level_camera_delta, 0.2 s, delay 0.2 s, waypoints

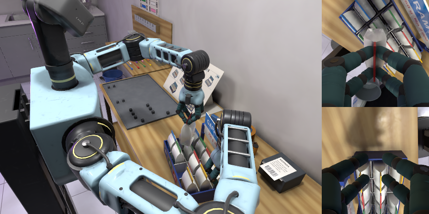R 181 568 424, -1 100 1, -98 -1 -22, 18, tips 18 -17 131, 19 17 131, -19 17 131, -19 -17 131. L 101 492 630, -1 100 1, 90 1 -43, 0, tips 19 5 131, 19 -7 130, -19 -7 130, -19 5 130. Base. Camera 768, -1 57 82, 100 1 0

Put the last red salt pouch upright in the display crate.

R500501500501500500501t500500500i500500499m500500500r500500500 L490500460500460500501t500481490i500535471m500534475r500468475 B500500500
